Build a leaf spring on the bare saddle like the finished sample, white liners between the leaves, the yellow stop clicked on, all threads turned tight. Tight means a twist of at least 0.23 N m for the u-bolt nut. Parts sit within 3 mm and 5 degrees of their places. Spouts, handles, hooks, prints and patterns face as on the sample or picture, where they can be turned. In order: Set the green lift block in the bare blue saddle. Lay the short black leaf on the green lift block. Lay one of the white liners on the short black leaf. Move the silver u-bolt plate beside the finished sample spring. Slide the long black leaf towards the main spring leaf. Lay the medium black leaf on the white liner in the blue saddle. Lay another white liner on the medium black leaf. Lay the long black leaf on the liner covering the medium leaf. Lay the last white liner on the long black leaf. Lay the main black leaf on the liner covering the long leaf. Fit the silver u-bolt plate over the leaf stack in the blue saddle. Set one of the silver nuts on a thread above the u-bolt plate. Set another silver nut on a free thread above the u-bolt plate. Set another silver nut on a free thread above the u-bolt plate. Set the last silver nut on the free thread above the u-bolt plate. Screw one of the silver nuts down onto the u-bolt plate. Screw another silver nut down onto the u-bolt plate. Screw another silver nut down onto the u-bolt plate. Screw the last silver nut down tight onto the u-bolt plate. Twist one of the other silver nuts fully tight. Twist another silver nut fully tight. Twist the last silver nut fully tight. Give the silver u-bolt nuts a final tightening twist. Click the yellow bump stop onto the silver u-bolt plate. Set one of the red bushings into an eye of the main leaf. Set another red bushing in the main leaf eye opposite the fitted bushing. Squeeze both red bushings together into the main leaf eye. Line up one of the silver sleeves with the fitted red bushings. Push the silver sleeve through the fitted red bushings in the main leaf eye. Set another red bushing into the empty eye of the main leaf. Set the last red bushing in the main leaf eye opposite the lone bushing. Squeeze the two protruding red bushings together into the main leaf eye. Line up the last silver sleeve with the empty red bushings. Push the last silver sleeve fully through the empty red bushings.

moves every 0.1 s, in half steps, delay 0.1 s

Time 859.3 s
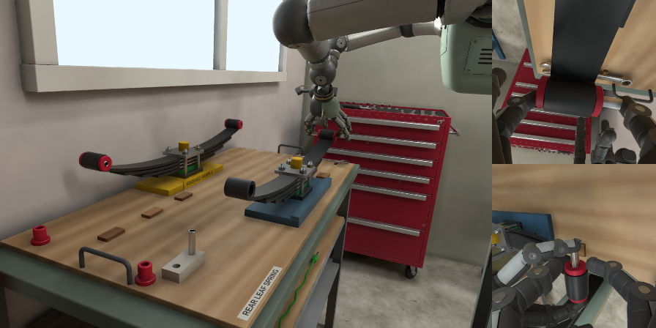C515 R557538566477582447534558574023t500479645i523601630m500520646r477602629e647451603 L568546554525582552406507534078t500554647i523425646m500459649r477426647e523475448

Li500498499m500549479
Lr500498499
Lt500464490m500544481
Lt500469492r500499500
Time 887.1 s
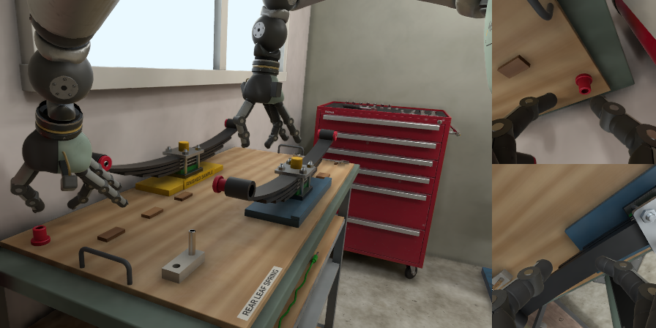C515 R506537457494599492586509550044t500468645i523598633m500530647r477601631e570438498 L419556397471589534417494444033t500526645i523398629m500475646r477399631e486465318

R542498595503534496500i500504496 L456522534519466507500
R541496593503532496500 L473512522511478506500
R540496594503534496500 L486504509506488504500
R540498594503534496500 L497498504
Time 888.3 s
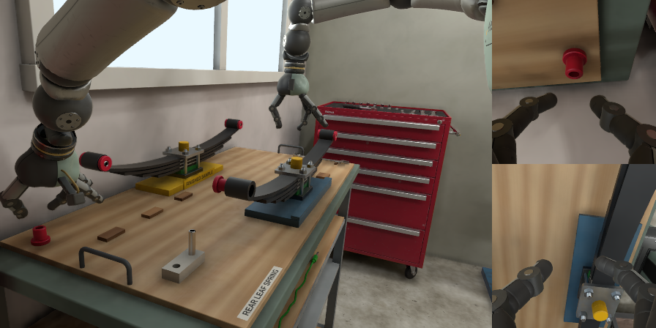C515 R533536525499600499596501472044t500468645i523599632m500530647r477602629e604443515 L407562406457583536436500423033t500526645i523398629m500475646r477399631e487475328

R527498558502522499500
R517496536502514499500
R508496518502508499500i500504496
hold
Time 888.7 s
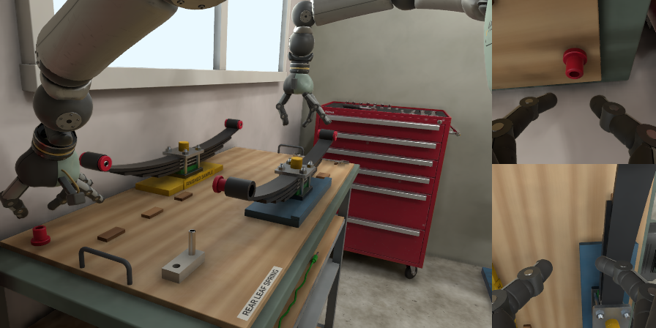C515 R537536537500600499591500458044t500468645i523598633m500530647r477602629e605442516 L407562406457583536436500423033t500526645i523398629m500475646r477399631e487475328

hold
hold
Ri500504496
hold
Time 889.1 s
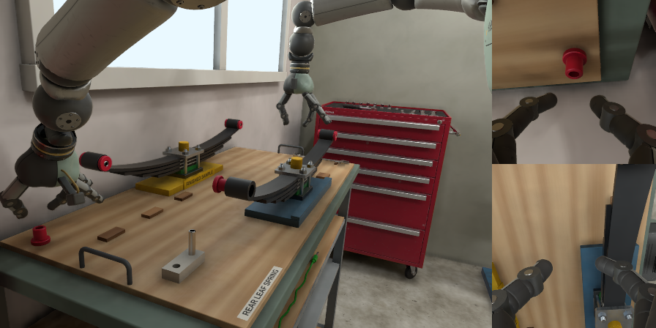C515 R537536537500600500591500458044t500468645i523598633m500530647r477602629e605442516 L407562406457583536436500423033t500526645i523398629m500475646r477399631e487475328

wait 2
Ri500506494 L500514500
L500530504
Ri500504496 L500534504
R501498497i500504496 L501530502
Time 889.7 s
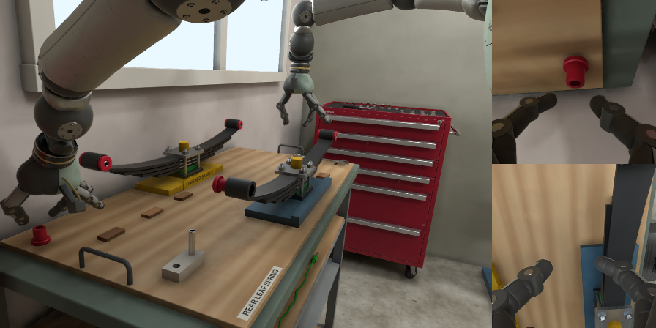C515 R537536537500600500591500458044t500468645i523599632m500530647r477602629e605442516 L407567407457583536436500423033t500526645i523398629m500475646r477399631e488478331

L502526499
Ri500504496 L504520498
L502514495
L503510496
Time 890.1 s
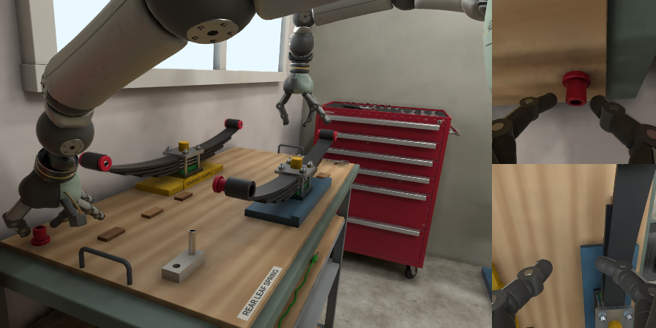C515 R537536537500600500591500458044t500468645i523598633m500530647r477602629e605442516 L407572407457583536436500423033t500526645i523398629m500475646r477399631e489481333

hold
Ri500504496
Lt500499500r500498498
Lt500496500m500504500
hold
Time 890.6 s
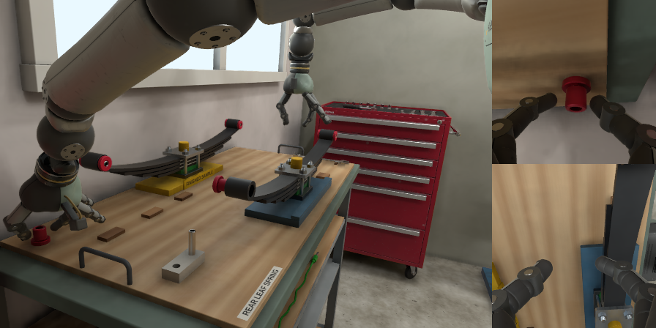C515 R537536537500600500591500458044t500468645i523598633m500530647r477602629e605442516 L407573407457583536436500423032t500525645i523398629m500476646r477399631e489481334

Ri500504496 Lt500496500
Lt500496500m500504500
Lt500496501m500503501
Lt500496501m500503501
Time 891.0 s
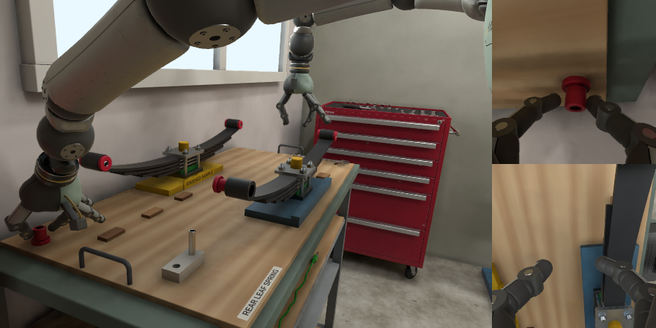C515 R537536537500600500591500458044t500468645i523598633m500530647r477602629e605442516 L407573407457583536436500423023t500520645i523398629m500480646r477400631e489481334

Ri500504496 Lt500495500m500504500
Lt500494500m500505500
Lt500499500m500501500
Lt500494497i500502501m500510496r500499499
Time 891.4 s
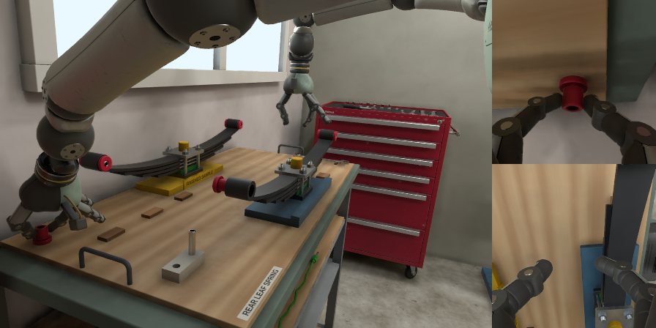C515 R537536537500600500591500458044t500468645i523597634m500530647r477602629e605442516 L407573407457583536436500423018t500517646i523398629m500482647r477400631e489481334

Ri500504496 Lt500488495i500505504m500519492r500502502
Lt500484493i500506505m500525489r500505504
Li500506505r500507505
Lt500484493i500506505r500507505
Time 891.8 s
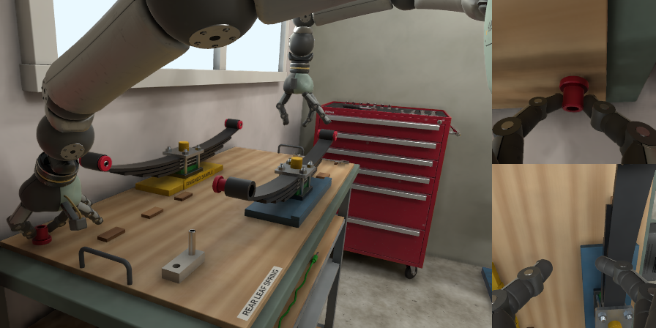C515 R537536537500600500591500458044t500468645i523597634m500530647r477602629e605442516 L407573407457583536436500423015t500516645i523403634m500484646r477405635e489481334

Ri500504497 Li500507505r500507505
Li500507504r500507504
Li500507504r500507504
Ri500504496 Li500507504r500505503
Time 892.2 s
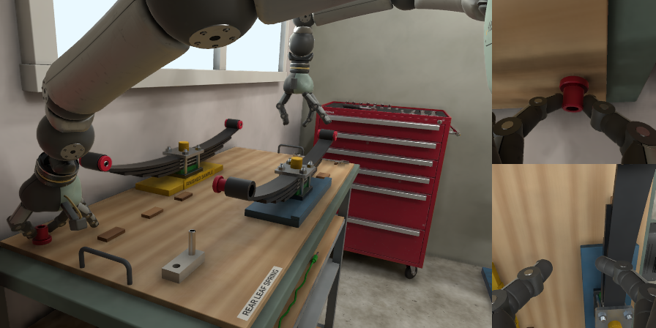C515 R537536537500600500591500458044t500468645i523599632m500530647r477602629e605442516 L407573407457583536436500423015t500516645i523412640m500484646r477414641e489481334

Li500507504r500506503
Ri500504497 L502498495i500507504
Ri500502498
Ri500504497 Li500504502r500504501
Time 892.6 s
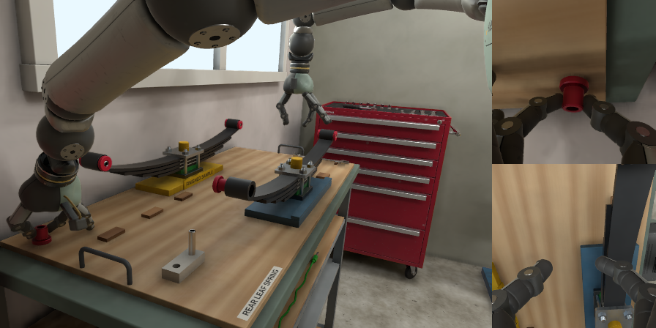C515 R537536537500600500591500458044t500468645i523601631m500530647r477602629e605442516 L407573407457583536436500423015t500516645i523419644m500484646r477419644e489481333

hold
Ri500501499
R497496488498500501500 L506482499500504500500
R489496472493500503500i500501499 L512456501498510501500
R479494450487500506500 L526446503498526505500
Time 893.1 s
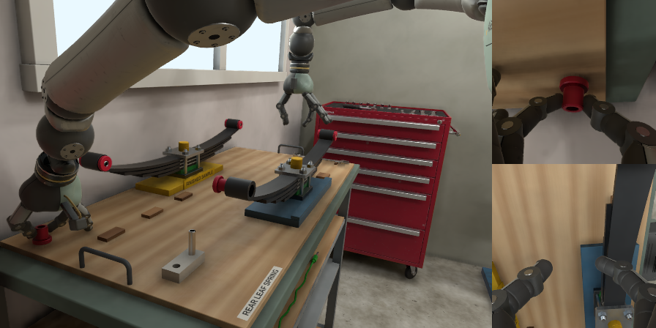C515 R536536535499600498591500458044t500468645i523601631m500530647r477602629e605443516 L407570407458583537434500425015t500516645i523421645m500484646r477422645e488479331

R471494429480500509500 L547456507499548507500
R463492416476500511500 L562468509498562510500
R458494409475500512500 L563470512497566512500e496470467
R456494406473500513500 L562470515498568510500e496468482
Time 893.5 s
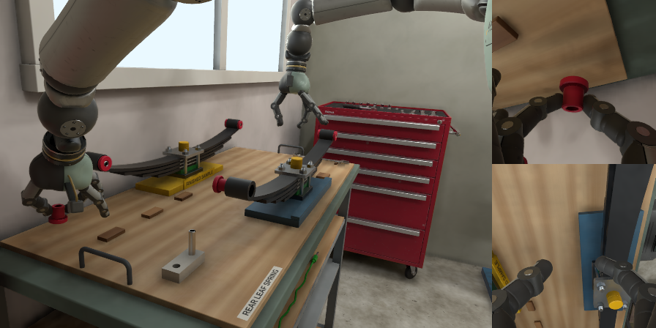C515 R529535520492598483591500458044t500468645i523601631m500530647r477602629e605445516 L418561410468581549412493454015t500516645i523421645m500484646r477422645e487472320

R459494407471500514500 L560470516498566510500e497466493
R456494406471500514500 L562468515496566511500e499470498
R456494406471500514500 L563468517496566511500e498472510
R457494403471500514500 L563468517498568510500e497466521
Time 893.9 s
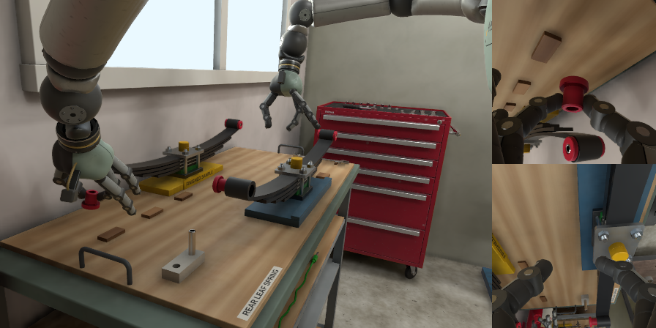C515 R519534499484592463591499458044t500468645i523601631m500530647r477602629e603449516 L432555414489580558401484503015t500516645i523421645m500484646r477422645e486464318

R458494405471500514500 L561468518499568512500
R457496408472500515500 L561468518501566511500
R458496405472500515500 L560468516503566507500
R456494406471502514500e480532494 L560468516507566506500
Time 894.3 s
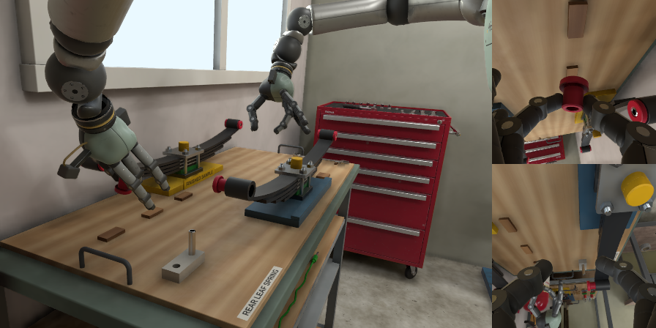C515 R509533478475580445591500459044t500468645i523601631m500530647r477602629e601456516 L446548417512581558417476551015t500516645i523421645m500484646r477422645e486456323

R456496406471502514500e477534493 L562470515509566505500
R456496406472500515500e472538493 L560470516510566502500
R456496406472500515500e469546490 L559468519512566501500
R459496411473500513500 L562468520512568501500
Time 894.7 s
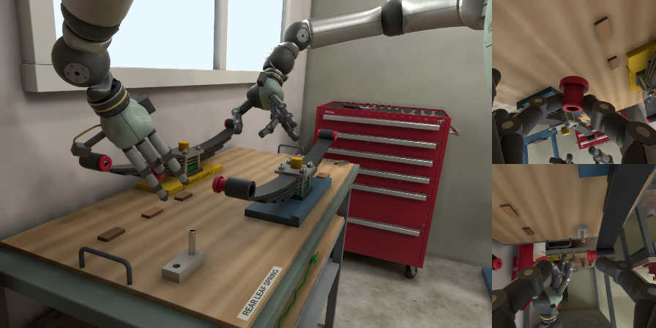C515 R499531456468563429591500459044t500468645i523601631m500530647r477602629e596463515 L460542421538577551453469583015t500516645i523421645m500484646r477422645e486451333

R465498421476502511500 L562470520512566501500
R473496438483502510500 L563468521512566503500
R485496458488500508500 L565468521512566503500
R493496479 L559470519512562501500
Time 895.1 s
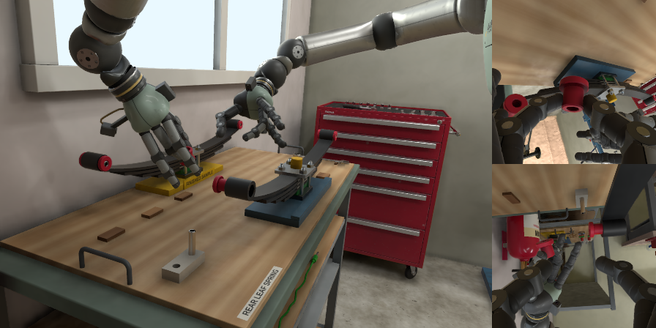C515 R491530441464549421591500458044t500468645i523601631m500530647r477602629e591471512 L474535425558574533499460592015t500516645i523421645m500484646r477422645e490445348

L554474517509556500500
R500500496 L542478514507544501500
R501500497 L528486509505528502500
L517492503503514501500
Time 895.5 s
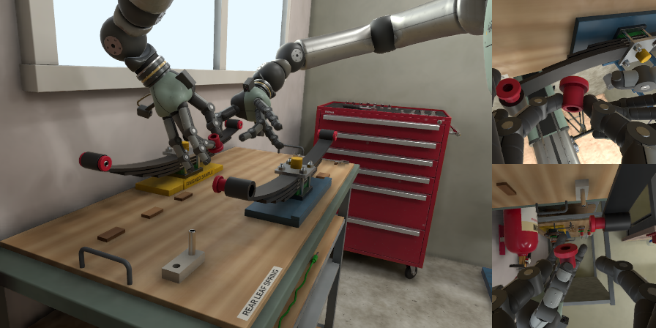C515 R490530439463547420591500458044t500468645i523601631m500530647r477602629e591472512 L484530429567573514534454582015t500516645i523421645m500484646r477422645e495442360

L505496497502506499500
hold
hold
hold
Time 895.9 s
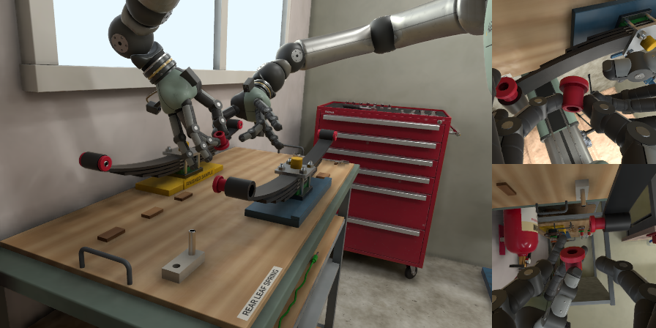C515 R490530439463547420591500458044t500468645i523601631m500530647r477602629e591472512 L485530429567573511537453580015t500516645i523421645m500484646r477422645e495442361

hold
R495502485
R486506471499502503500
R485508467
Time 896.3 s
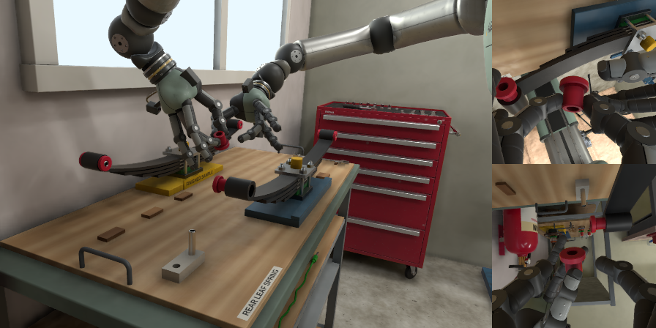C515 R489531437463547420591500458044t500468645i523601631m500530647r477602629e589473511 L485530429567573511537453580015t500516645i523421645m500484646r477422645e495442361

R489510472
R493508479
R497504488
R499500494
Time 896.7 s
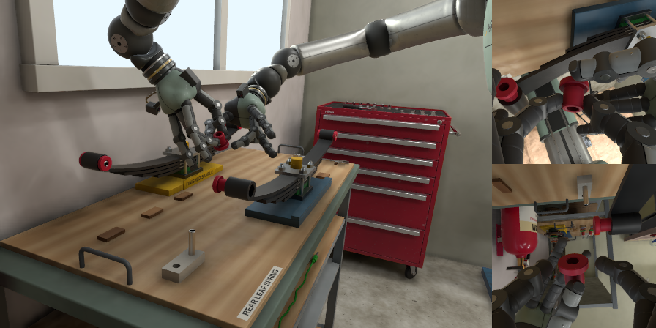C515 R487533433462546420591501458044t500468645i523601631m500530647r477602629e587475510 L485530429567573511537453580015t500516645i523421645m500484646r477422645e495442361

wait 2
Rt500502500m500498500
Rt500505500m500494500
hold
Rt500505500m500494500
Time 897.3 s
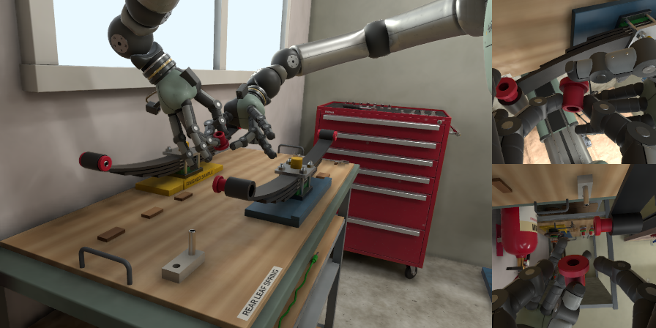C515 R487533432462546420591501458036t500472645i523601631m500526647r477602629e586475510 L485530429567573511537453580015t500516645i523421645m500484646r477422645e495442361

Rt500505500m500494500
Rt500505500m500494500
Rt500505500m500494500
Rt500502499m500496498
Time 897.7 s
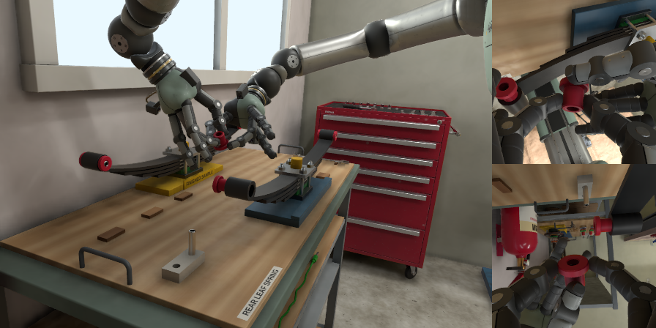C515 R487533432462546420591501458028t500475645i523601631m500522647r477602629e586475510 L485530429567573511537453580015t500516645i523421645m500484646r477422645e495442361

Rt500506498i500499500m500490496r500497503
Rt500510497i500496503m500484494r500494505
Rt500511497i500493505m500483494r500494505
Ri500494504m500483494r500494505
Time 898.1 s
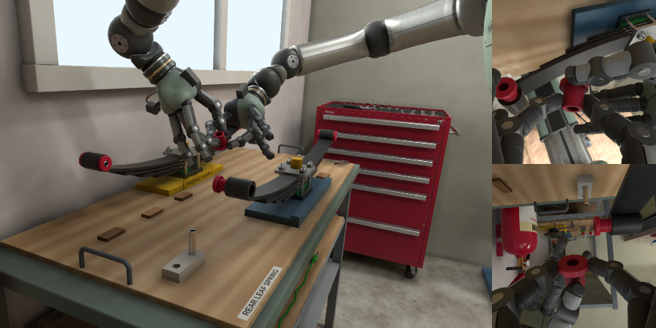C515 R487533432462546420591501458026t500476645i523594636m500520646r477598633e586475510 L485530429567573511537453580015t500516645i523421645m500484646r477422645e495442361

Ri500497502r500494505
Ri500499500r500493505
Rt500511496i500501499r500493505
Rr500493504 Lt500489495i500501500m500518492
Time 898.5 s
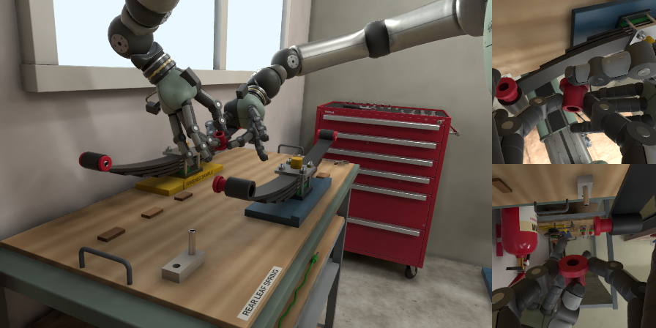C515 R487533432462546420591501458026t500476645i523586642m500520646r477591639e586475510 L485530429567573511537453580015t500516645i523421645m500484646r477422645e495442361

Ri500503498r500493504 Lt500496499m500507498
Lt500501500i500499500m500499500
Rt500510497r500494503 Li500499500
Lt500501500
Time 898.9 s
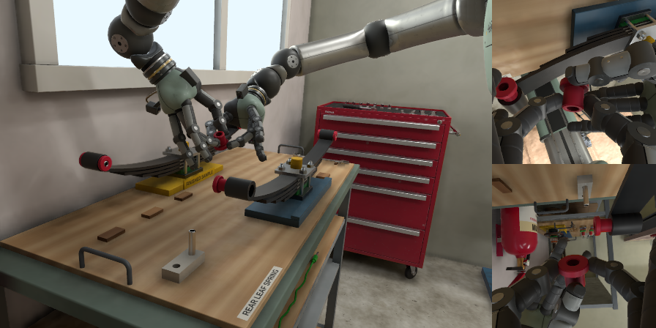C515 R487533432462546420591501458026t500477645i523585642m500520646r477584643e586475510 L485530429567573511537453580018t500518645i523421645m500482647r477422645e495442361

Rr500495502 Lm500499500
Lt500504500i500497499m500497500r500497499
Lt500508500i500490495m500493500r500490495
Lt500509500i500487492r500487493
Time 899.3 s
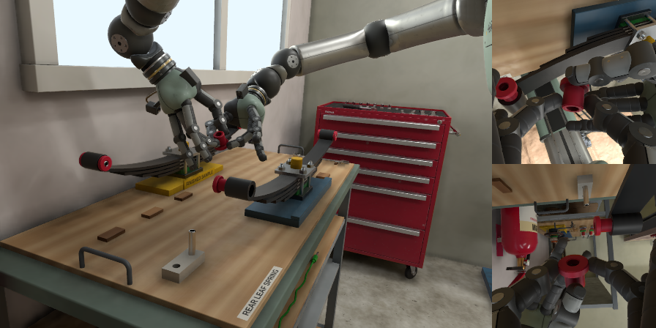C515 R487533432462546420591501458026t500477645i523585642m500520646r477579645e586475510 L485530429567573511537453580024t500521645i523417643m500479647r477419643e495442361

Lt500506500i500489493m500496500r500486492
Li500490493m500499500r500488493
Li500489491r500490493
L501496497i500491493r500492494
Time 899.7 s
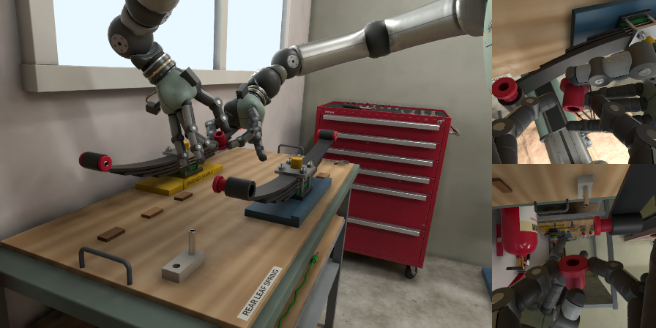C515 R487533432462546420591501458026t500477645i523585642m500520646r477579645e586475510 L485530429567573511537453580034t500527645i523404635m500475647r477402633e495442361

L495484494i500494495
L488472488
L484462485r500497497
R502498495502502499500 L483462482498498501500i500498498
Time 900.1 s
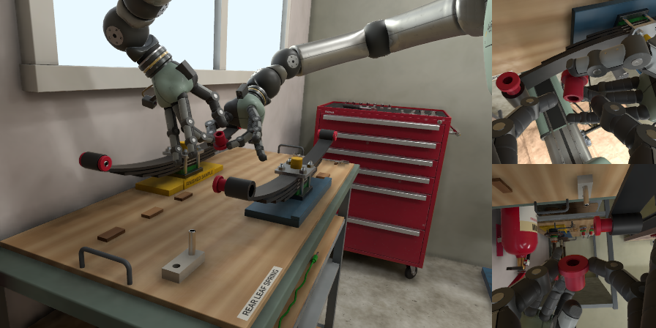C515 R487533432462546420591501458026t500477645i523585642m500520646r477579645e586475510 L483525428567573511537453580034t500527645i523399631m500475647r477399631e495439360

R508498489503508492500 L485478472495488503500r500498498
R514500482504518485500 L489498461490474507500r500496497
R521500470505528478500 L485508445483458510500
R530500460505536469500 L480512430477446513500r500498498
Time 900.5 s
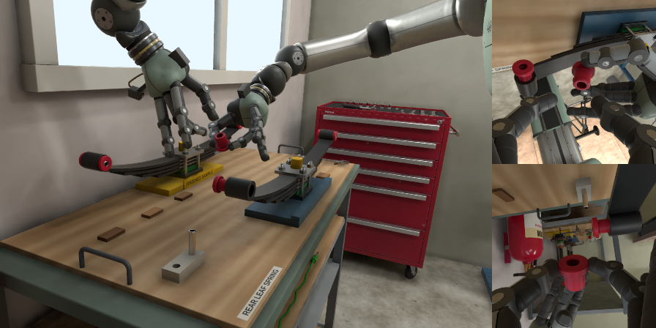C515 R489534429458553426584492446026t500477645i523586642m500520646r477579645e589475511 L479523420561578517523462590034t500527645i523399631m500475647r477398630e493433349

R532500454507542464500e489486496 L477516418473438517500e482488405
R532502450510546460500 L475518414471434518500e479512397
R532504450509548458500 L476518410468434517500e486516399
R531502453508548461500 L475518413468434517500e492522413
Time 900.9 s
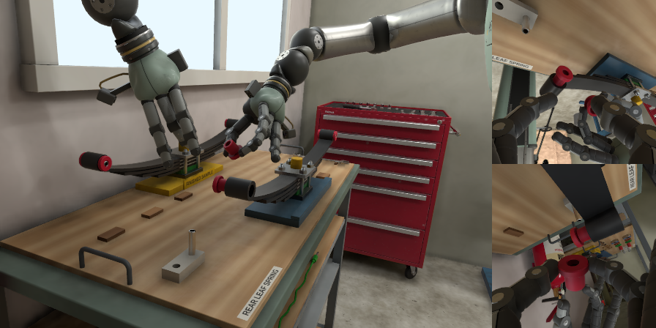C515 R496535419454570445556475421026t500477645i523586642m500520646r477579645e584471509 L473527402539589524479483596034t500527645i523399631m500475647r477397629e490432326

R532502454509548458500 L476516416469434519500e499516423
R532502456509548458500 L477518418469434519500
R532502456509548458500 L475518419469432519500
R532504454507550459500 L476518421469432519500
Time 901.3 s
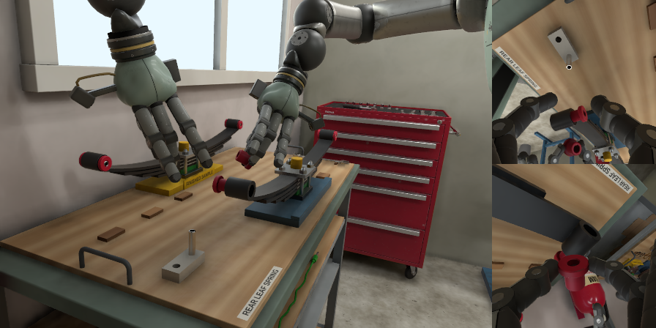C515 R503536410462586466515470406026t500477645i523586642m500520646r477579645e566465498 L466532384515597517435497576034t500527645i523399631m500475647r477397629e490434310

R532504454507550459500 L480516428472440515500
R532504456509548458500e421458411 L483512440475450514500
R532508459509546458500e434434410 L488508459483464510500e499498507
R529514462507544464500e448434418 L495504476490478507500
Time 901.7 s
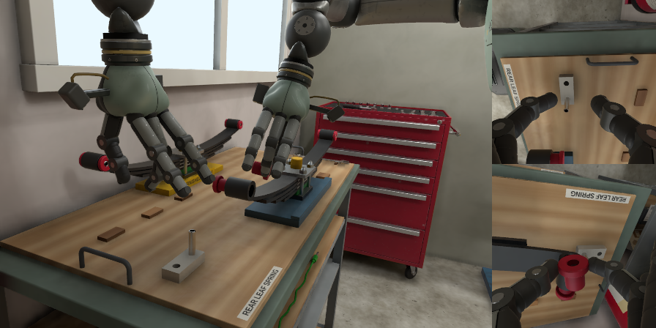C515 R510538400482597482472478407026t500477645i523586642m500520646r477579645e549456479 L461535370501600502411500545034t500527645i523399631m500475647r477397629e491434307

R519534475504530476500e468466442 L499500489495490503500
R509550491501514488500e484506470 L502498499
R500538504500506496500
R493516508
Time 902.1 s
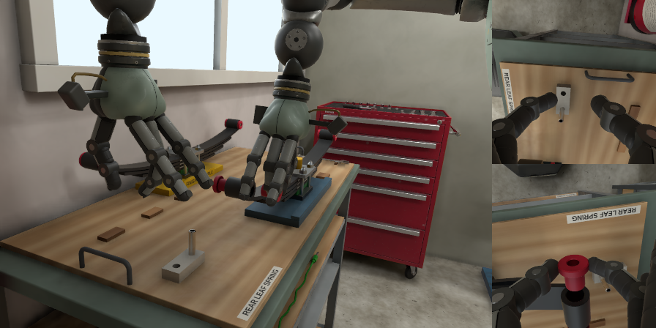C515 R512547397491599487456484412026t500477645i523586642m500520646r477579645e545453471 L461536369500600500409500541034t500527645i523399631m500475647r477397629e491434308

hold
hold
hold
hold
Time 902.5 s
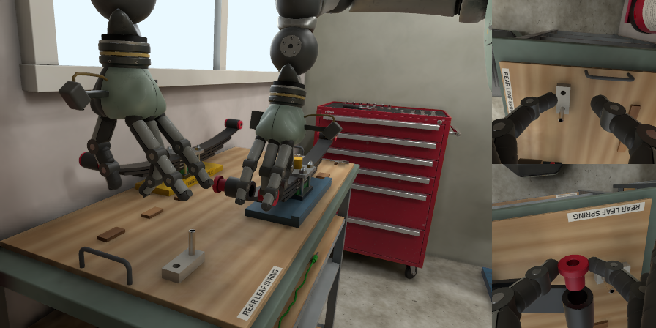C515 R511548397491599487456484412026t500477645i523586642m500520646r477579645e545454471 L461536369500600500409500541034t500527645i523399631m500475647r477397629e491434307

hold
R503498505 L504498505
R504498505 L504498505
hold
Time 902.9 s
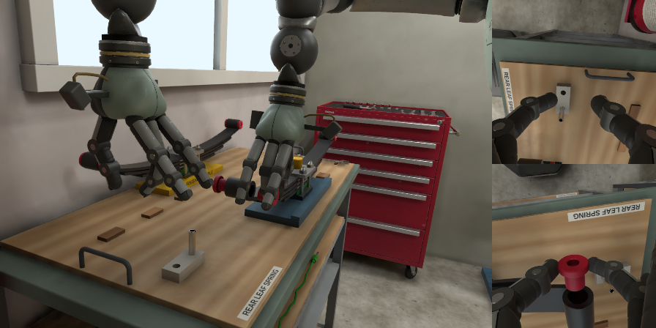C515 R511547398491599487456484412026t500477645i523586642m500520646r477579645e545454471 L461536369500600500409500542034t500527645i523399631m500475647r477397629e491434308

hold
L503498501
R503500501
R499498503
R495498504
R491496504501498502500
